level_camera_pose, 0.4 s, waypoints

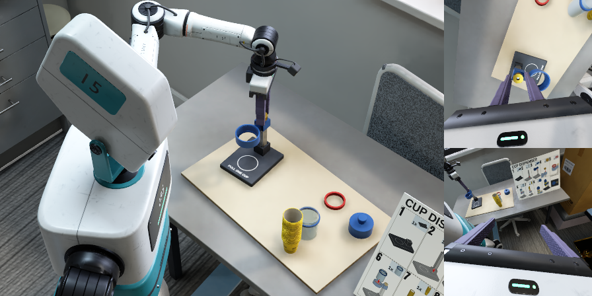R -83 1227 670, 56 63 54, 46 31 -84, 128. L 80 1419 1468, 0 100 0, -28 -1 -96, 37. Base. Camera 1590, -2 73 69, 100 2 0
R479807417556563554546531416128 L520855617500600500472499404037 B500500500

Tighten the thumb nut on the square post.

L520855617500600500556500417037
